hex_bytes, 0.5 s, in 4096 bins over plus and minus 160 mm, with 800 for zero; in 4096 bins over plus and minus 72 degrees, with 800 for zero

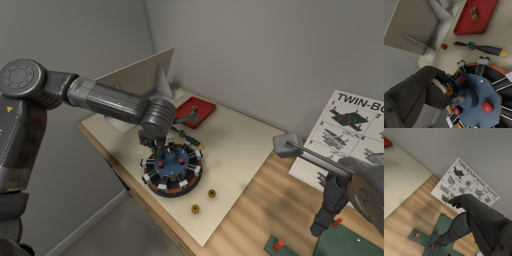R 217 325 136, 0 100 0, 67 0 74, 96, tips 15 -12 123, 21 106 124, 4 106 125, -13 107 122, -28 104 102. L -156 459 383, -14 97 -18, 41 -11 -90, 23, tips 16 -28 125, 24 -65 125, 6 -66 125, -10 -40 62, -21 -40 56. Base. Camera 1398, -5 68 73, 100 8 0

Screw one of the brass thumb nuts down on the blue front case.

8047FF7FF8008008000008008008008008008008008008008008008008008008007F57F47FE77E83D596F678087957DE7F48277F08018347E88017FA7E58038017E5800800800
